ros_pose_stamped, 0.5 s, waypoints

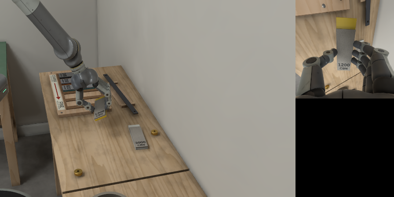R 572 92 110, 41 7 -91, 89 17 42, 44, tips 0 -35 175, 30 32 178, 0 32 178, -30 32 178. Base. Camera 871 -1307 911, -6 88 -47, 100 9 4
pose: {position: {x: 0.5722, y: 0.0919, z: 0.1098}, orientation: {x: 0.624, y: 0.752, z: 0.164, w: 0.138}}
gripper: {position: 0.0437}
thumb: {thumb_x: 0.0000, thumb_y: -0.0346, thumb_z: 0.1754}
index: {index_x: 0.0303, index_y: 0.0325, index_z: 0.1776}
middle: {middle_x: 0.0000, middle_y: 0.0324, middle_z: 0.1779}
ring: {ring_x: -0.0303, ring_y: 0.0325, ring_z: 0.1780}
base: {forward: 0.0000, left: 0.0000, turn_left: 0.000}

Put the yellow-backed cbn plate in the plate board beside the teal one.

pose: {position: {x: 0.5203, y: 0.1809, z: 0.1113}, orientation: {x: 0.819, y: 0.540, z: 0.187, w: 0.040}}
gripper: {position: 0.0290}
thumb: {thumb_x: 0.0000, thumb_y: -0.0066, thumb_z: 0.1655}
index: {index_x: 0.0303, index_y: 0.0170, index_z: 0.1736}
middle: {middle_x: 0.0000, middle_y: 0.0160, middle_z: 0.1738}
ring: {ring_x: -0.0303, ring_y: 0.0161, ring_z: 0.1739}
